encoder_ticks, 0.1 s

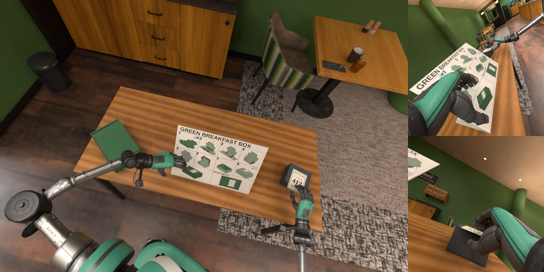R joints 62 48 -65 59 43 30 39, 747 -297 75, 76 45 -46, 51 3 86, 32, tips 15 23 124, 21 71 126, 4 70 126, -13 71 122, -28 74 109. L joints 32 96 -24 121 126 -34 -31, 480 242 164, 15 -32 -93, -70 63 -33, 80, tips 15 1 125, 21 -94 126, 4 -94 125, -12 -95 122, -27 -94 107. Torso joints 181. Base. Camera 246 34 1065, 45 19 -87, 52 -85 9
2752,2592,1309,2722,2534,2388,2488,32,15,23,124,21,71,126,4,70,126,-13,71,122,-28,74,109,2413,3140,1779,3425,3483,1665,1691,80,15,1,125,21,-94,126,4,-94,125,-12,-95,122,-27,-94,107,181,0,0,2048

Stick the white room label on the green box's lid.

2752,2592,1309,2722,2534,2388,2488,23,15,27,124,21,65,126,4,64,126,-13,66,122,-28,70,109,2413,3140,1779,3425,3483,1665,1691,80,15,1,125,21,-95,126,4,-94,125,-12,-95,122,-27,-95,107,181,0,0,2048
